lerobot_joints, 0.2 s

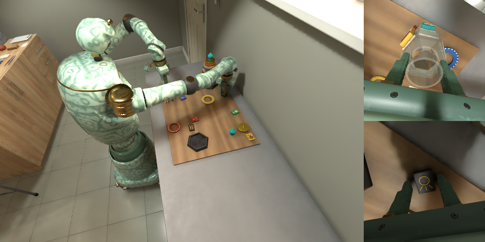R joints 93 16 -76 25 -138 106 -46, 690 -285 26, -1 -2 -100, 37 -93 1, 45. L joints 126 -1 -98 100 -97 94 -123, 384 -75 168, 1 0 -100, 19 98 0, 52. Torso joints 228. Base. Camera 45 -826 787, 30 55 -78, 80 -59 -11
{"right_j1.pos": 93.2, "right_j2.pos": 15.7, "right_j3.pos": -76.0, "right_j4.pos": 25.4, "right_j5.pos": -138.4, "right_j6.pos": 105.6, "right_j7.pos": -46.2, "right_grip.pos": 41, "left_j1.pos": 125.8, "left_j2.pos": -0.5, "left_j3.pos": -97.9, "left_j4.pos": 100.0, "left_j5.pos": -97.2, "left_j6.pos": 94.4, "left_j7.pos": -122.7, "left_grip.pos": 47, "t1.pos": 227.7, "forward.pos": 0.0, "left.pos": 0.0, "turn_left.pos": 0.0}

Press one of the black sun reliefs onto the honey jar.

{"right_j1.pos": 93.1, "right_j2.pos": 15.0, "right_j3.pos": -75.9, "right_j4.pos": 23.8, "right_j5.pos": -138.2, "right_j6.pos": 104.9, "right_j7.pos": -46.8, "right_grip.pos": 41, "left_j1.pos": 125.4, "left_j2.pos": -0.8, "left_j3.pos": -98.4, "left_j4.pos": 99.8, "left_j5.pos": -97.5, "left_j6.pos": 94.1, "left_j7.pos": -122.3, "left_grip.pos": 38, "t1.pos": 227.4, "forward.pos": 0.0, "left.pos": 0.1, "turn_left.pos": 0.0}
